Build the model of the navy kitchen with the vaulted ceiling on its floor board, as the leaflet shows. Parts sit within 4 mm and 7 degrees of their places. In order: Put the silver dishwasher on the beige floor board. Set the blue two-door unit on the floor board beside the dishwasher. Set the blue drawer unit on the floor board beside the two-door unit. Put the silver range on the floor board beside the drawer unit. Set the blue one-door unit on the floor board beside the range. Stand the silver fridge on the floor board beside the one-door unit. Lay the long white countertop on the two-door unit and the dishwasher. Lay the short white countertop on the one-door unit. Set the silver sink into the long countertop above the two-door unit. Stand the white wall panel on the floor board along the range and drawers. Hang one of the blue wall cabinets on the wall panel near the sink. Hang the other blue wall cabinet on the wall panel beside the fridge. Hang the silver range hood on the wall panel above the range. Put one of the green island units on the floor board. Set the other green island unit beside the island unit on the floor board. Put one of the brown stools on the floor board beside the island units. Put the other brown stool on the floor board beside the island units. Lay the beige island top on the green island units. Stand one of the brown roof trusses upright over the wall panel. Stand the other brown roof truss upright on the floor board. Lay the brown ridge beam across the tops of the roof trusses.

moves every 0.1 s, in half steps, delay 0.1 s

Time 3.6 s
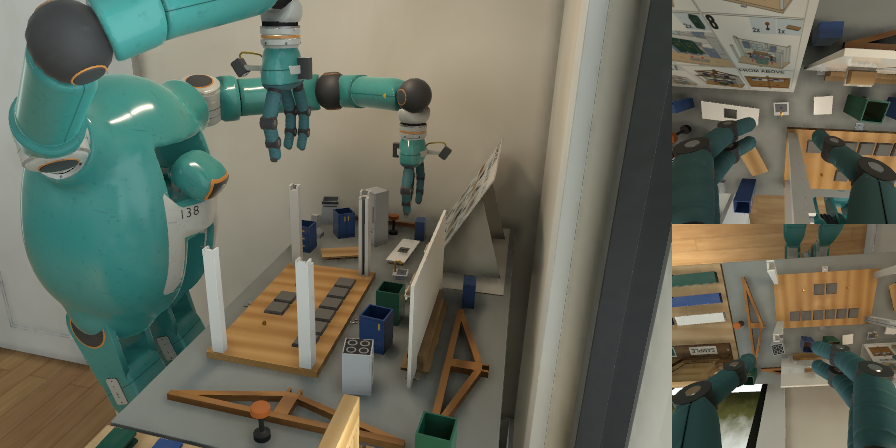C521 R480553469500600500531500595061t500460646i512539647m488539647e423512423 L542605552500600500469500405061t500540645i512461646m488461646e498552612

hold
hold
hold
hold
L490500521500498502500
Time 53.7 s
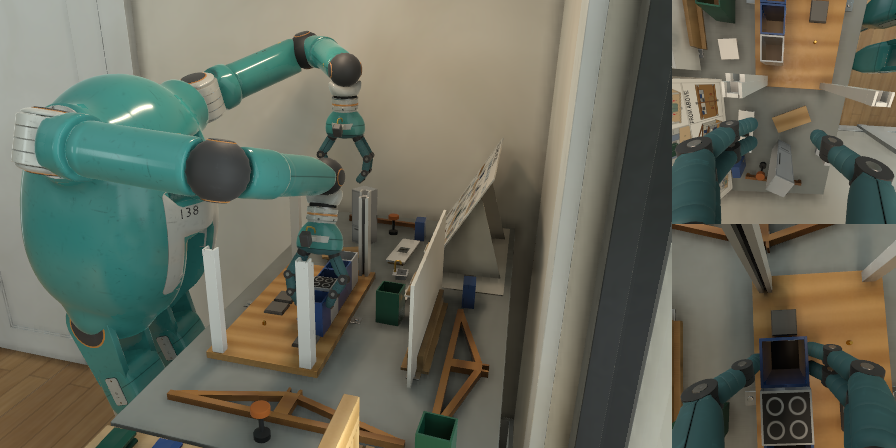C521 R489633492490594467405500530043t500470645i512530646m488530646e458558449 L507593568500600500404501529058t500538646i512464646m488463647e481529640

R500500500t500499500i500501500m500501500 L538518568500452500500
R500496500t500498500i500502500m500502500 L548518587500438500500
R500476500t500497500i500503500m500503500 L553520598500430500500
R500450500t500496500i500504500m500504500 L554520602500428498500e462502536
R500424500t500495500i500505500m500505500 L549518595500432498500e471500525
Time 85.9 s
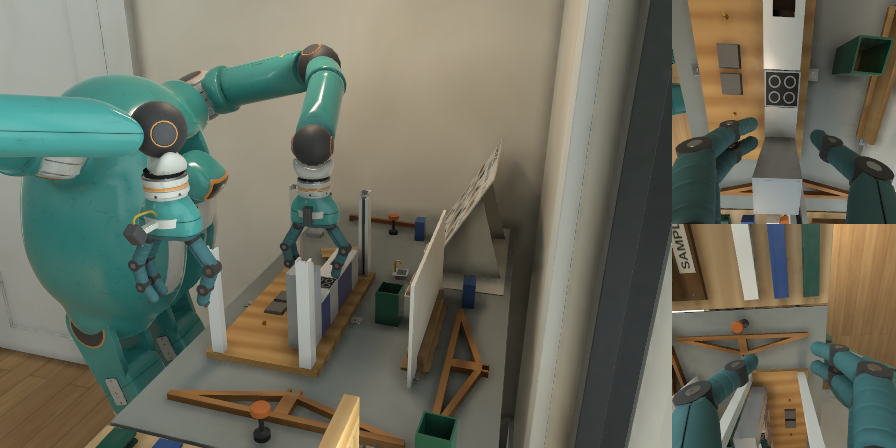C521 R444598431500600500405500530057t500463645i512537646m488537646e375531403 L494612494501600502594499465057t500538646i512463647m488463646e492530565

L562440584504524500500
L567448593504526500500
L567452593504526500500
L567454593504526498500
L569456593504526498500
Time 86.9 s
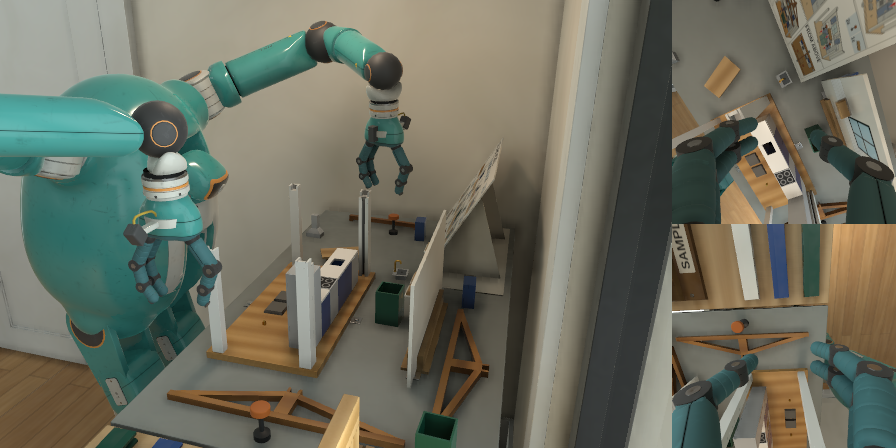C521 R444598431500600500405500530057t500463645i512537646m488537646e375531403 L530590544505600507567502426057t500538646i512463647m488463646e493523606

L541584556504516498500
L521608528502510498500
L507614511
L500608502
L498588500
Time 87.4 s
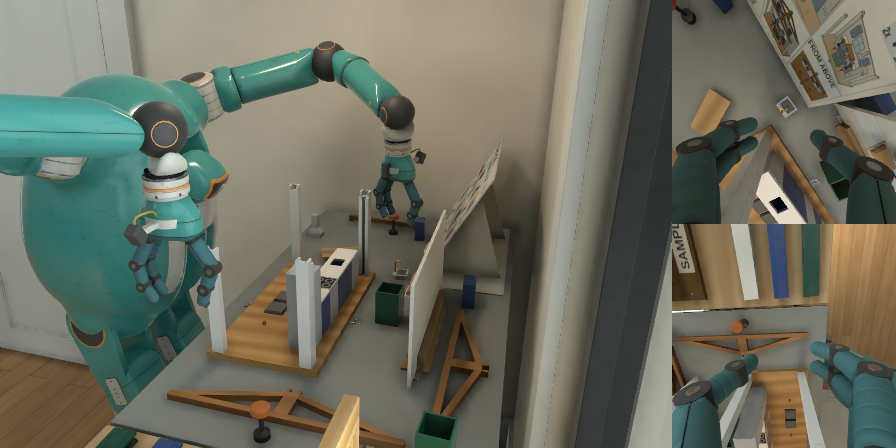C521 R444598431500600500405500530057t500463645i512537646m488537646e375531403 L536618553506599509561503421057t500538646i512463647m488463646e497537609

L500568500e507528489
L500544498
L500522500
L498508500
hold
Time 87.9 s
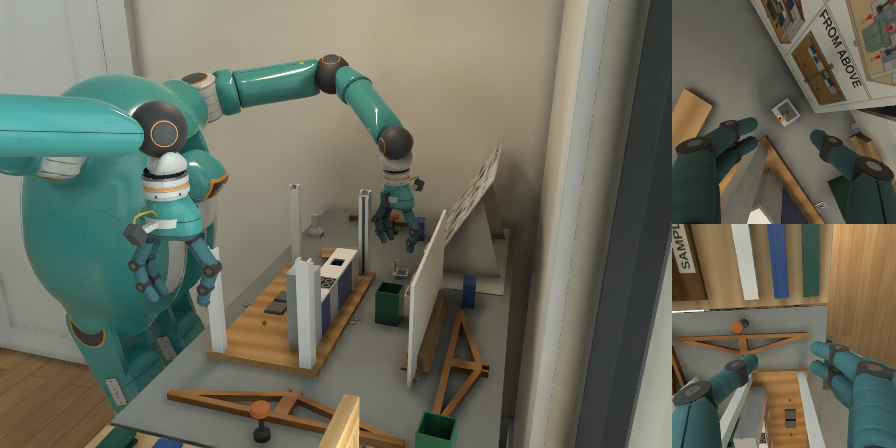C521 R444598431500600500405500530057t500463645i512537646m488537646e375531403 L536628553507599509561503421057t500538646i512463647m488463646e498541607

hold
hold
L500522502t500492500i500508500m500508500
L497544506t500488500i500512500m500512500
L497552506t500488500i500512500m500512500
L498548504t500488500i500512500m500512500
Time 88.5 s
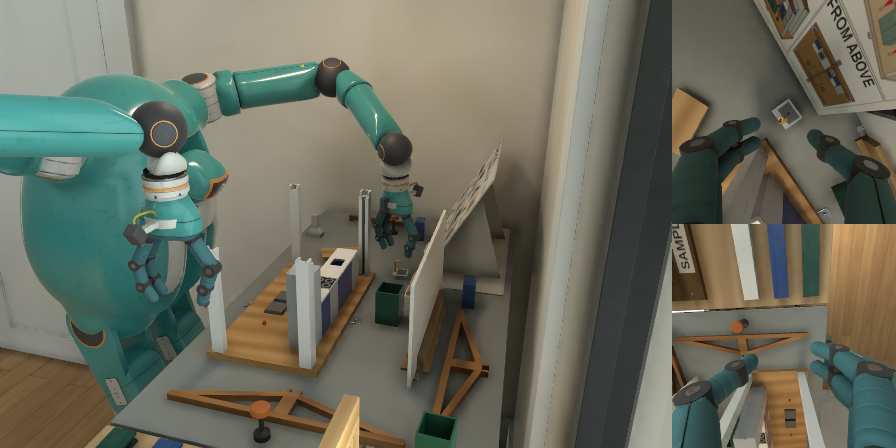C521 R444598431500600500405500530057t500463645i512537646m488537646e375531403 L536634553507599509561503421042t500530646i512471647m488471646e499545607

L498540502t500498500i500501500m500501500
L500530500t500495498i500504499m500503499
L500516500t500496500i500504500m500503500
Lt500495500
Li500504501m500504501
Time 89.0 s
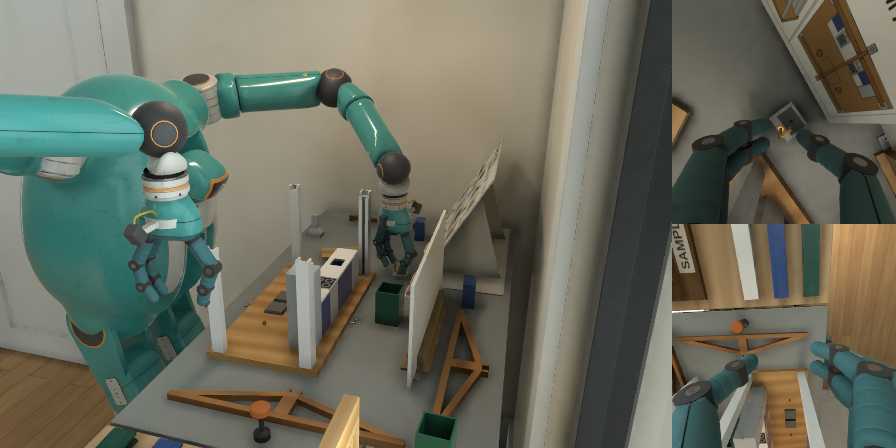C521 R444598431500600500405500530057t500463645i512537646m488537646e375531403 L536643554507599509561503421025t500521645i512479646m488479646e499549606

Lt500499500i500501500m500500501
Lt500496499i500504499m500503499
Lt500495500i500506500m500506500
Li500505500
Lt500496500i500505500
Lt500496500i500505500m500505500
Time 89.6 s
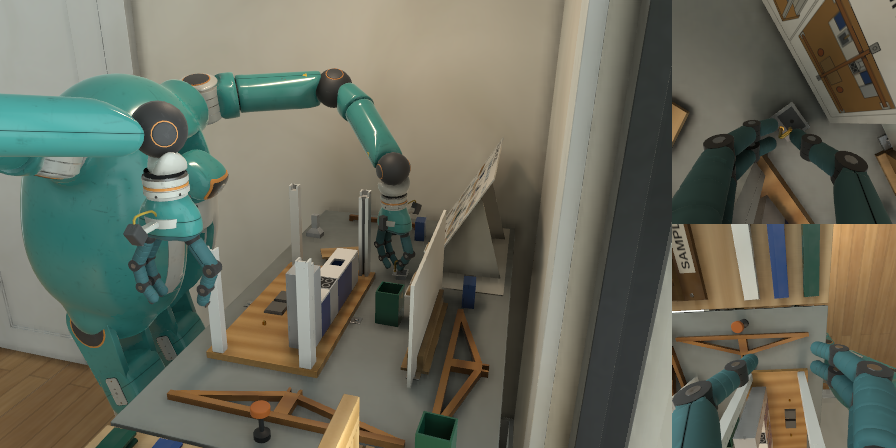C521 R444598431500600500405500530057t500463645i512537646m488537646e375531403 L536643554507599509561503421011t500514645i512487647m488486647e499549606

Lt500496500i500505500m500506500
Lt500496501i500505500m500506500
Lt500496501i500505500m500506500
L500496500t500495500i500505500m500506500
L500476500t500497499i500502499m500503499
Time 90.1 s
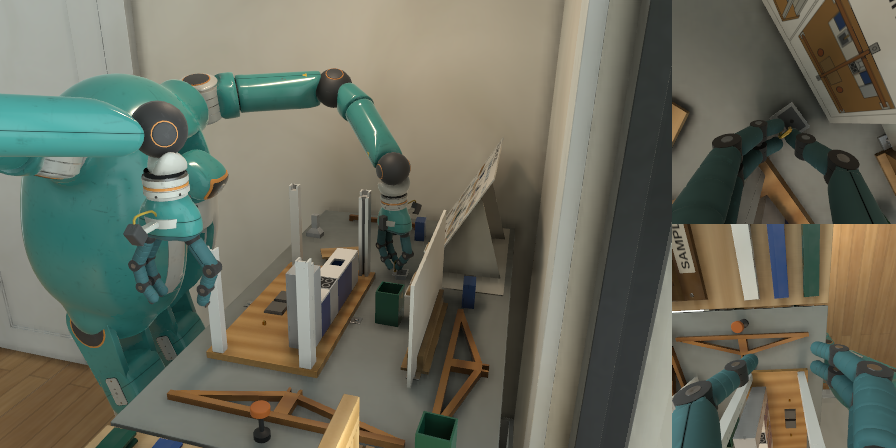C521 R444598431500600500405500530057t500463645i512537646m488537646e375531403 L536642554507599509561503421000t500508646i512494647m488493647e499549606

L502450500t500494497i500505498m500505498
L502422500t500494497i500505498m500505498
L500402500
L498392498500504502500
L496386496500514502500e485438513
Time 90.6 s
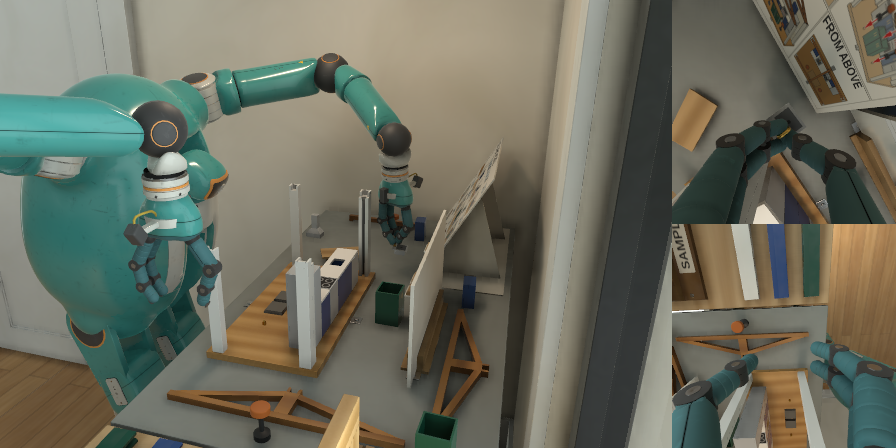C521 R444598431500600500405500530057t500463645i512537646m488537646e375531403 L536621554507599509560503420000t500505645i512496646m488496646e497538610

L491382491500532500500
L483388486500552500500
L480402482500564500500
L478416480500572500500
L476434480500574500500
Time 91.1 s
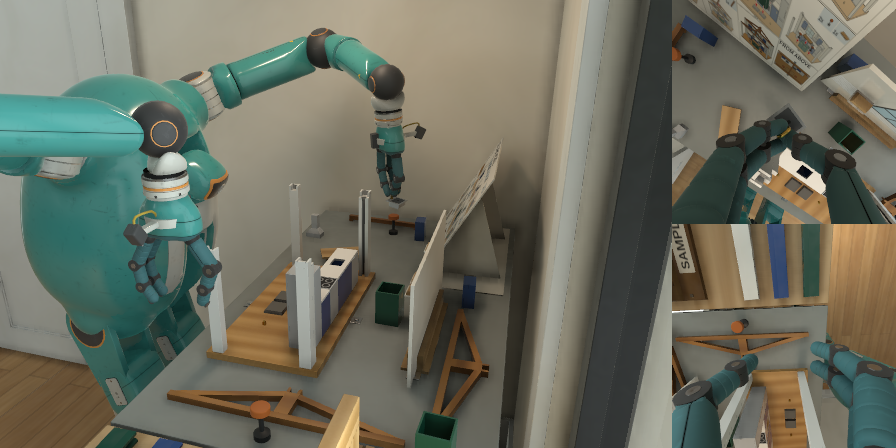C521 R444598431500600500405500530057t500463645i512537646m488537646e375531403 L531592550510599504515503401000t500505645i512496646m488496646e492525614

L476450480500574500500
L476468480500574500500e494488503
L476482478500576500500e496494504
L476494478500576500500e500502504
L476504480500574502500e504510502
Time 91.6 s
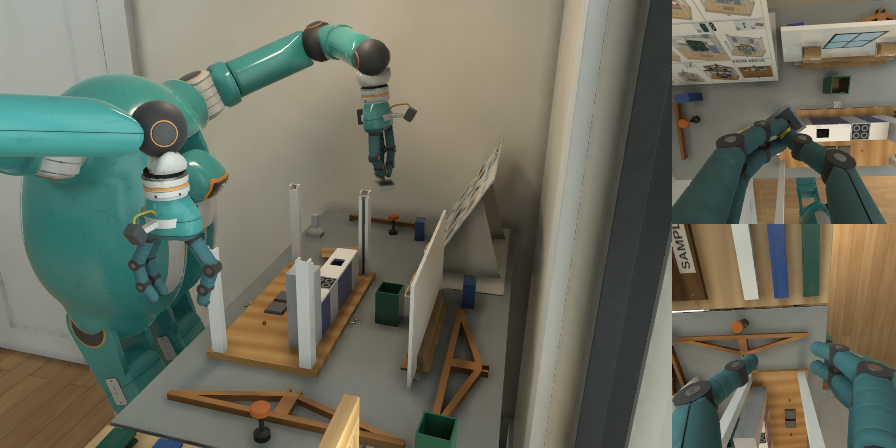C521 R444598431500600500405500530057t500463645i512537646m488537646e375531403 L524584544511599497448503415000t500505645i512496646m488496646e491523615

L476510480498576502500e506512503
L478512480498576500500
L476518480500574500500
L476518478500576500500
L476524478498576502500
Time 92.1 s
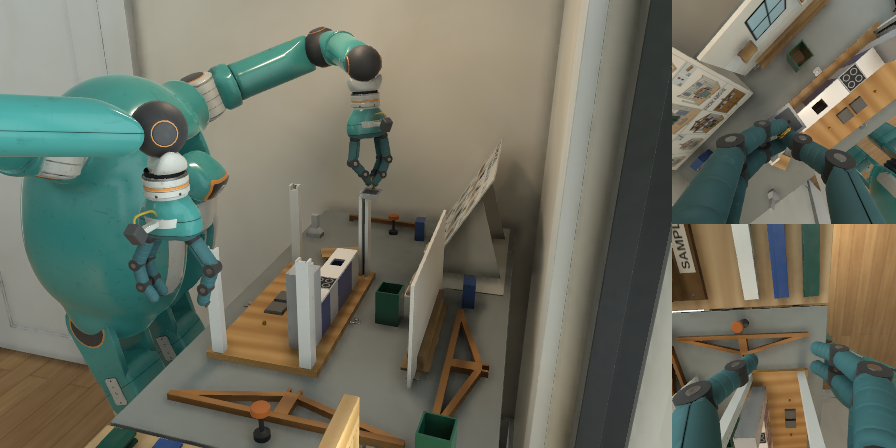C521 R444598431500600500405500530057t500463645i512537646m488537646e375531403 L518588538506599491405503469000t500505645i512496646m488496646e493527615

L476524478498574502500
L476526478500574500500e507518487
L476528480500576500500e508516483
L478530478498576500500
L478536478498574500500
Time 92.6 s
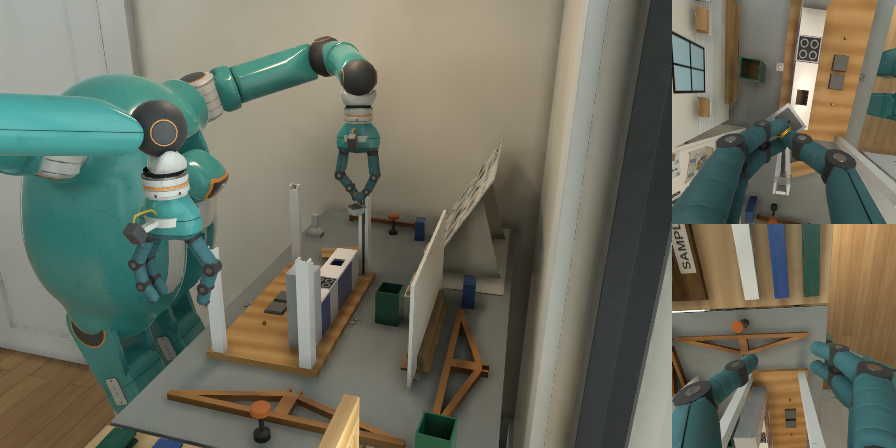C521 R444598431500600500405500530057t500463645i512537646m488537646e375531403 L511596532498599489408502538000t500505645i512496646m488496646e495533611

L478536478498574500500
L476544480500572500500
L479558484500558500500
L487564487500542500500
L493562493500524500500e507526487
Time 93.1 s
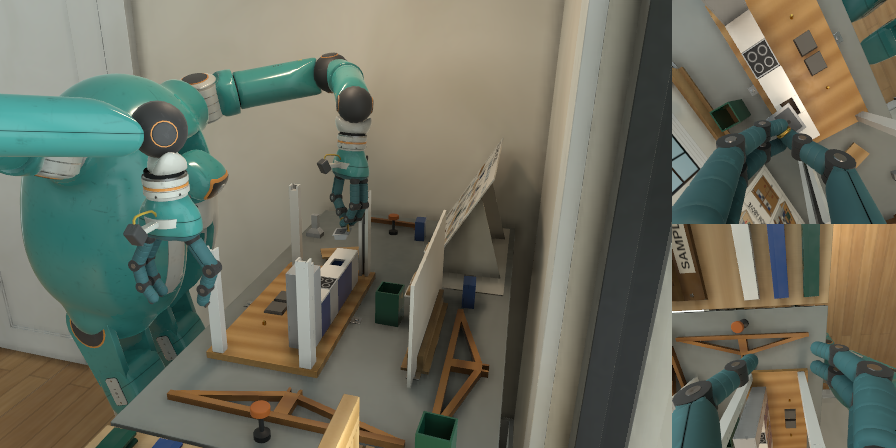C521 R444598431500600500405500530057t500463645i512537646m488537646e375531403 L505609527492599492444502582000t500505645i512496646m488496646e498542605

L498550498
L500528500
L500512500
L500504500
hold
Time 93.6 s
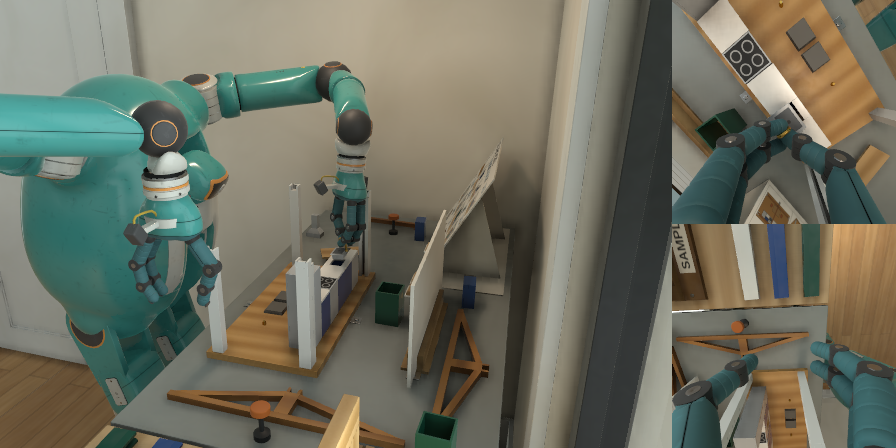C521 R444598431500600500405500530057t500463645i512537646m488537646e375531403 L505617527492599492447502584000t500505645i512496646m488496646e499545604

hold
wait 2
L500506502501500506500
L498510502503500512500
L498512502503500512500
L500508502503500510500
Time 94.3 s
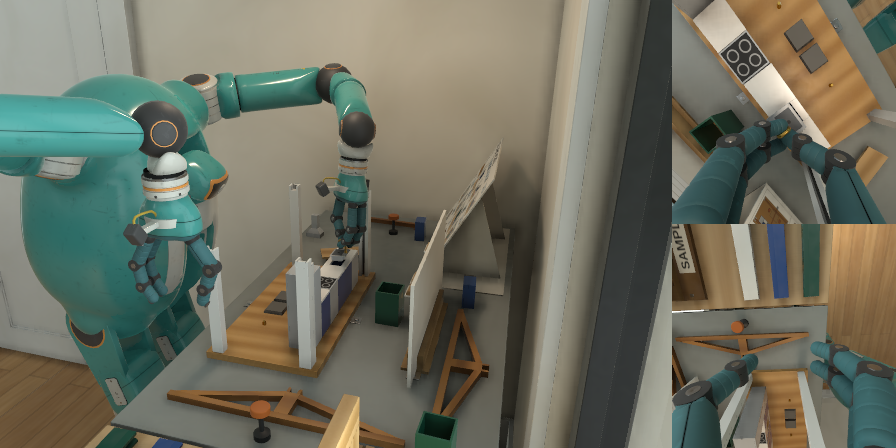C521 R444598431500600500405500530057t500463645i512537646m488537646e375531403 L505618527487599493446498584000t500505645i512496646m488496646e499547603

L500506502
L500504500502500502500
hold
hold
hold
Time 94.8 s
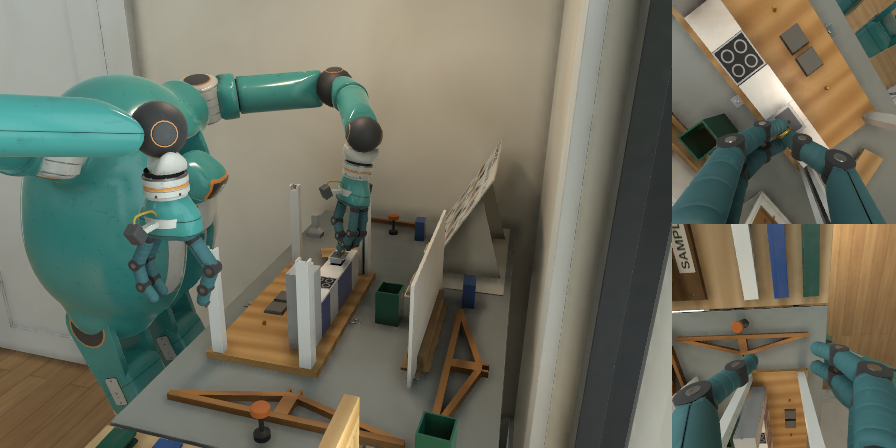C521 R444598431500600500405500530057t500463645i512537646m488537646e375531403 L505619527483598495446495584000t500505645i512496646m488496646e500548602

L500500500500500502500
hold
L500500500500500500500
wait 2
L500500500500500502500
L500502500
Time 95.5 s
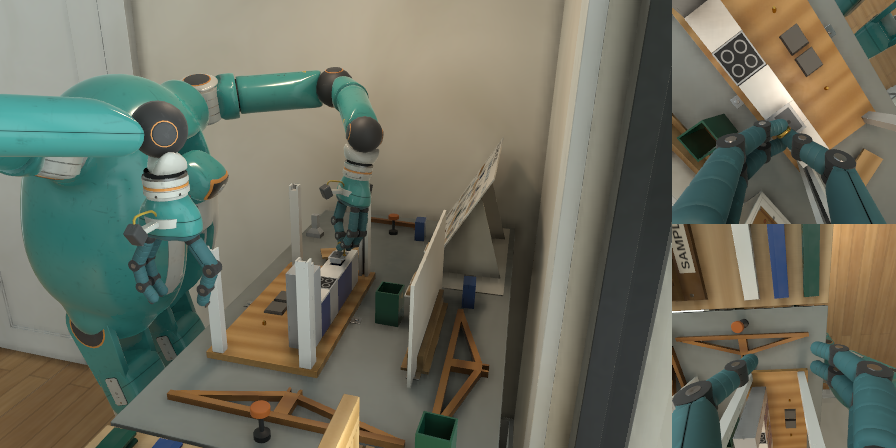C521 R444598431500600500405500530057t500463645i512537646m488537646e375531403 L505619527482598495447495584000t500505645i512496646m488496646e500548602

L500510500
L500518500
L500518500
L500512500
L500508500
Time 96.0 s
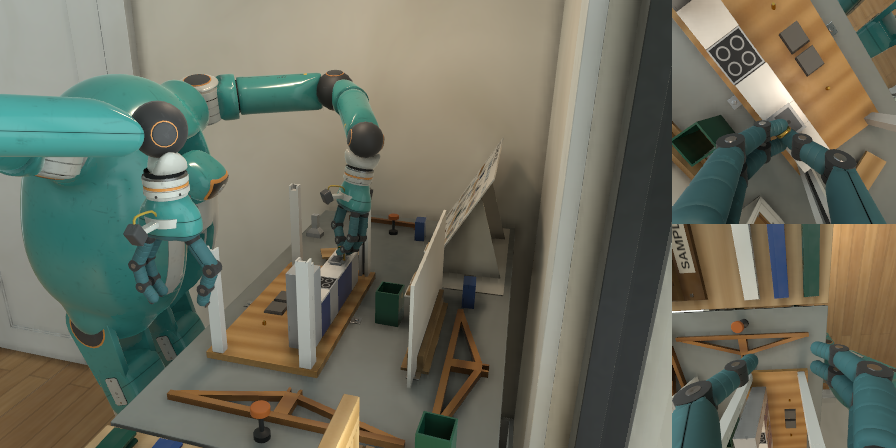C521 R444598431500600500405500530057t500463645i512537646m488537646e375531403 L505623527481598495447494584000t500505645i512496646m488496646e500550602

L498506500
L500504500
L500502500
hold
hold
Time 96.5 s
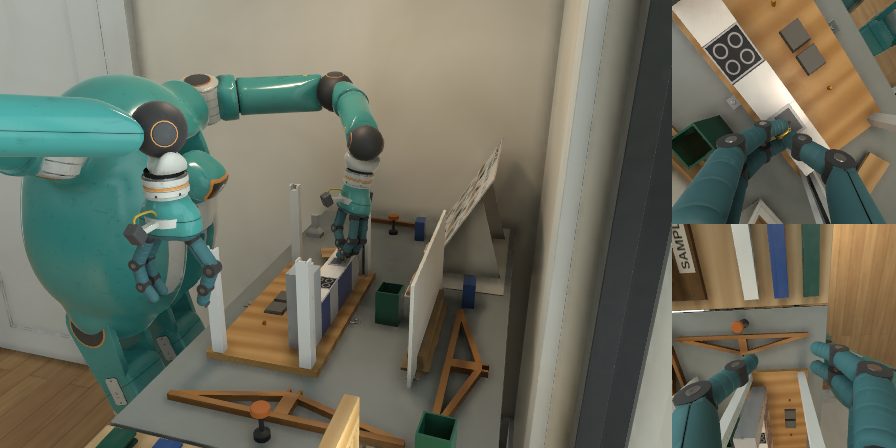C521 R444598431500600500405500530057t500463645i512537646m488537646e375531403 L505624527481598495447494584000t500505644i512497646m488496646e500551602

Lt500498499i500501499m500502499
Lt500501500i500500501m500501500
Lt500502500i500498500m500498500
Lt500503500i500497500m500497500
Lt500504500i500496500m500495500
Lt500508500i500491500m500491500
Lt500510500i500489500m500488500
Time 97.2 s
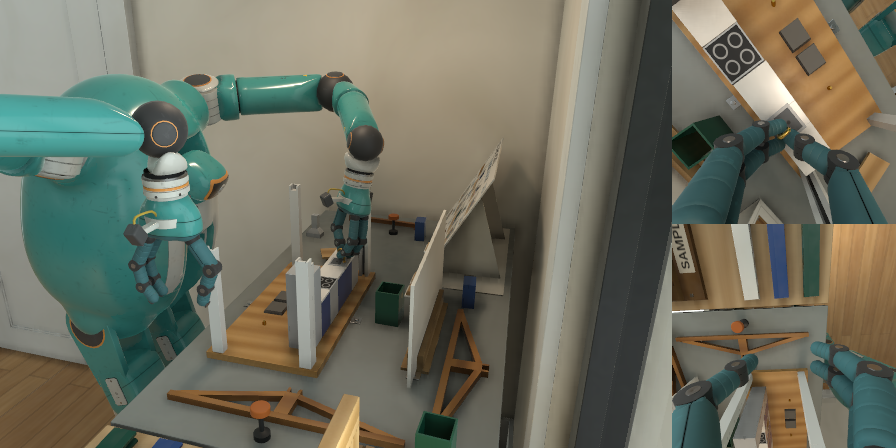C521 R444598431500600500405500530057t500463645i512537646m488537646e375531403 L505624527481598495447494584000t500509645i512493646m488493646e500551602

Li500490500
Lt500506501
hold
hold
hold
hold
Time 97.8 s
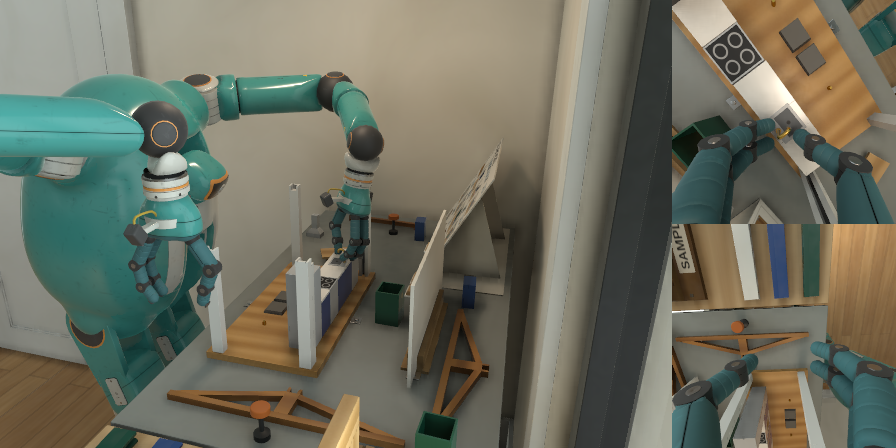C521 R444598431500600500405500530057t500463645i512537646m488537646e375531403 L505624527481598495447494584020t500519646i512482646m488482646e500551602

L500498500
L500486500
L500466500
L509446493498496502500
L522432480496490504500
L542432464494480503500
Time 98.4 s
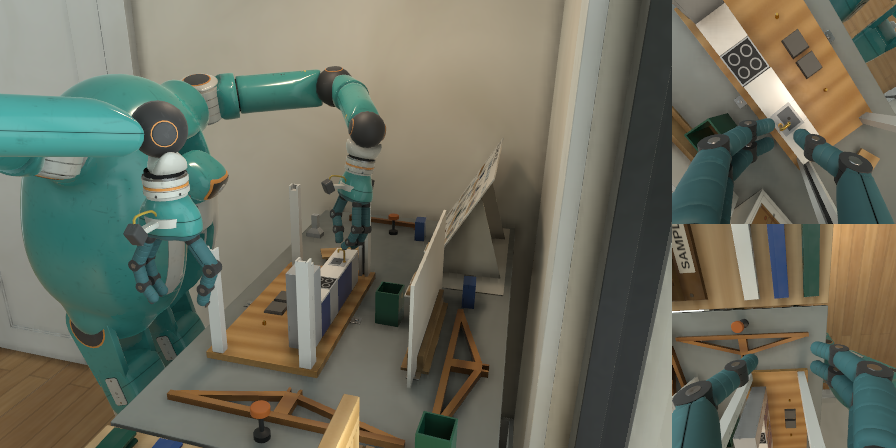C521 R444598431500600500405500530057t500463645i512537646m488537646e375531403 L507613525480598492444495583020t500519646i512482646m488482646e500546602

L562444446491468505500
L575454433487462507500e501490446
L579460429485460505500
L577460429486460503500
L577466429486460503500
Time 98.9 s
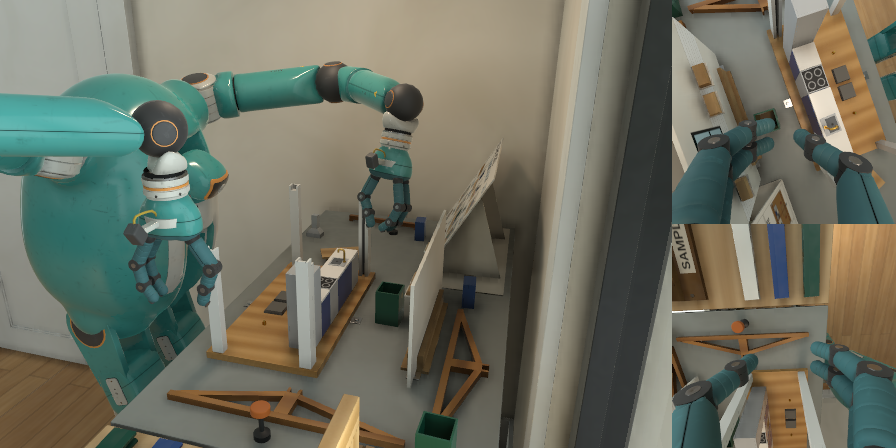C521 R444598431500600500405500530057t500463645i512537646m488537646e375531403 L526599508481595475420499559020t500519646i512482646m488482646e500544587

L575470431486460503500
L568480438486464501500
L557488449488470499500
L544496462492478497500
L528502477494486497500
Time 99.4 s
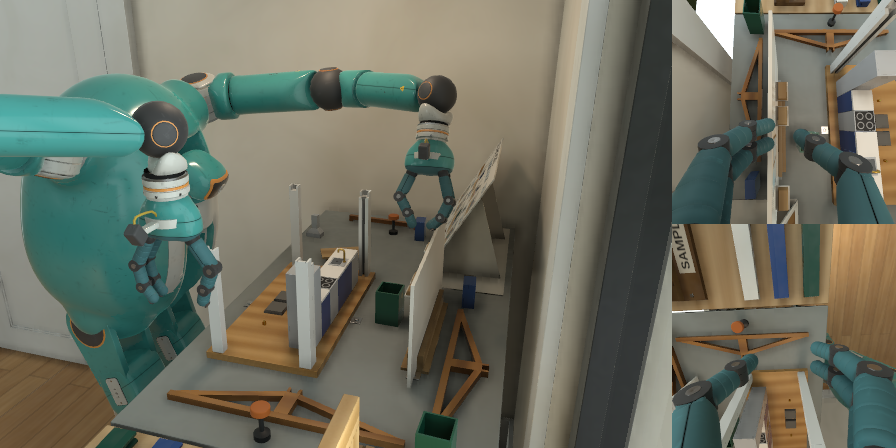C521 R444598431500600500405500530057t500463645i512537646m488537646e375531403 L542594492489591460406503533020t500519646i512482646m488482646e496546569

L513502487496492498500
L506502497
hold
hold
hold
L502520502
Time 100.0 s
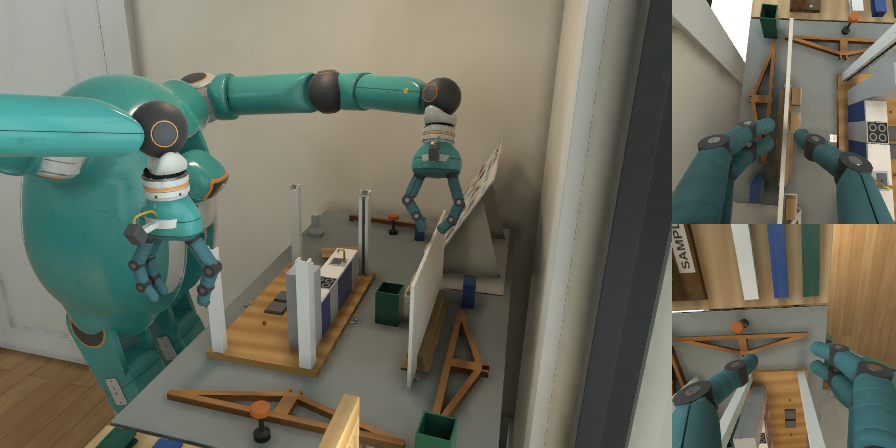C521 R444598431500600500405500530057t500463645i512537646m488537646e375531403 L544595490491590458405505530020t500519646i512482646m488482646e496546568

L502542502
L500552500498500498500
L500546500
L500538502
L500528500
